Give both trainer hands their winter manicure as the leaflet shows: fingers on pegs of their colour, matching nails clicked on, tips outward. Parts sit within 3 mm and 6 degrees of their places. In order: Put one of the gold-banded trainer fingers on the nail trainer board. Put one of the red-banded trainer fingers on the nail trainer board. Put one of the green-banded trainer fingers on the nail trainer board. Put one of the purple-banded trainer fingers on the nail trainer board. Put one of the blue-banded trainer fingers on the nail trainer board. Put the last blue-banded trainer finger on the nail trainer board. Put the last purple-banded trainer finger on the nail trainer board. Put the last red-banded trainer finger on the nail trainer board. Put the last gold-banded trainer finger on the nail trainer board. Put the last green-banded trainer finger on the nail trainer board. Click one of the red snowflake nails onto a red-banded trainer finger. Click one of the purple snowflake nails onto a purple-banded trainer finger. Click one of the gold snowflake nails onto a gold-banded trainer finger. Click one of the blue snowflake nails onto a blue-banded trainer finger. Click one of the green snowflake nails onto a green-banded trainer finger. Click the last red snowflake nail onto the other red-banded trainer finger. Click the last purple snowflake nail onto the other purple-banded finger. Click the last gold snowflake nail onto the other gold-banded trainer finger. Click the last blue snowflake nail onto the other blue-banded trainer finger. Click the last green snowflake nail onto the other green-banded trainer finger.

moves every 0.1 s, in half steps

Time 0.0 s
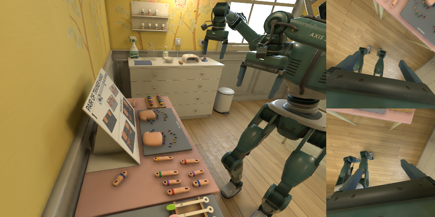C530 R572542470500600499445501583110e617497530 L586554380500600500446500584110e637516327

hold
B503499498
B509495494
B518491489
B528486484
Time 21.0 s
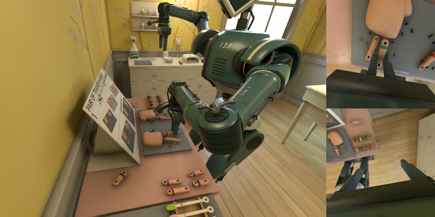C530 R502542511500600499477501597110e565498551 L519614391500600500479500598017e534551317

L502518499
L502524499
L500522500499500498500
L500516500
hold
hold
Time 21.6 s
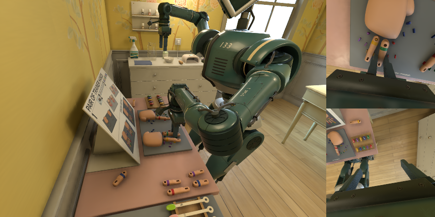C530 R502542511500600499477501597110e565498551 L519616391499600500479500598017e535553317

L502498499500500496500
L502482499502500490500
L500474500506500475500
L500478500508500465500
L499488503505500473500
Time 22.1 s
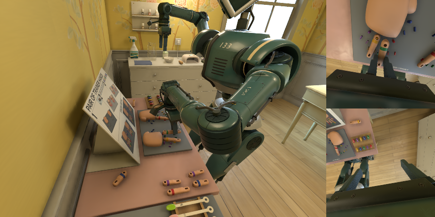C530 R502542511500600499477501597110e565498551 L519612390518598504479500598017e534551317

hold
hold
hold
hold
L502506499502502499500
L502512499
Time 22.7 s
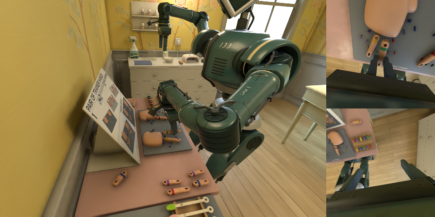C530 R502542511500600499477501597110e565498551 L519612391520598504479500598017e534551317

L501516497e502500499
L499516498
L500516500
L500518500
L500514500
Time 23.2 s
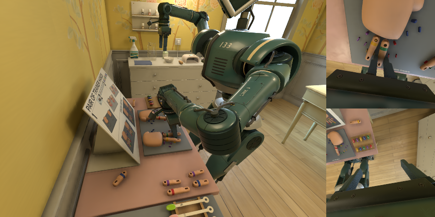C530 R502542511500600499477501597110e565497551 L520617390520598504480500598017e534553318

L500510500
hold
hold
L500502500500500500510
L500502500500500500505
